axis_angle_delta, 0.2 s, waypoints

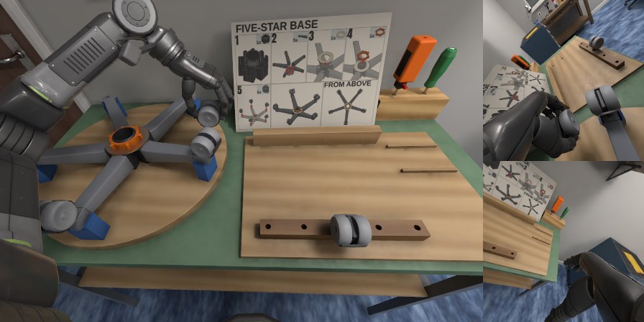R 328 -361 254, 0 0 -100, 100 0 0, 96, tips 15 -12 123, 21 106 124, 4 106 125, -13 107 122, -28 104 102. L 512 274 145, -1 3 -100, -33 94 3, 48, tips 15 -15 125, 22 -77 126, 4 -78 125, -13 -77 122, -27 -73 109. Base. Head 22 39. Camera 159 32 433, 60 29 -74, 37 -93 -7

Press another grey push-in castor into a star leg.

right position: 0.0 0.0 0.0
left position: 0.5 3.4 0.3; rotation: 0.00 0.00 1.00 10.5; gripper: 3.3; thumb: 0.1 -4.0 -1.2; index: -0.1 2.3 -0.5; middle: 0.0 1.3 -0.3; ring: 0.1 0.6 -0.1; little: 0.0 0.0 0.0
